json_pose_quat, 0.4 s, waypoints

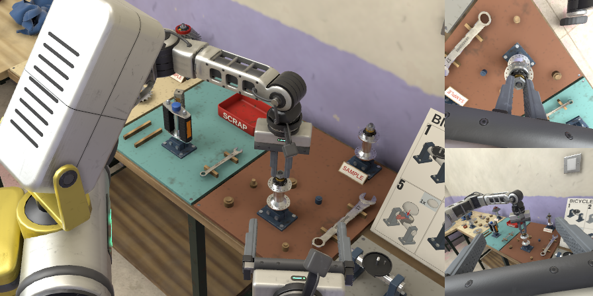R 372 -93 391, 25 97 -8, 97 -24 3, 110. L 451 281 144, 1 0 -100, -95 32 -1, 16. Base. Camera 188 -624 1035, 11 74 -66, 99 -16 -1
{"right": {"position": [0.372, -0.093, 0.391], "rotation": [0.408, -0.574, -0.460, -0.541], "gripper": 0.110}, "left": {"position": [0.451, 0.281, 0.144], "rotation": [0.004, -0.583, 0.813, 0.000], "gripper": 0.016}, "base": [0.000, 0.000, 0.000]}

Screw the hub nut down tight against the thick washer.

{"right": {"position": [0.373, -0.093, 0.391]}, "left": {"position": [0.451, 0.281, 0.143], "rotation": [0.002, -0.138, 0.990, 0.000], "gripper": 0.012}}
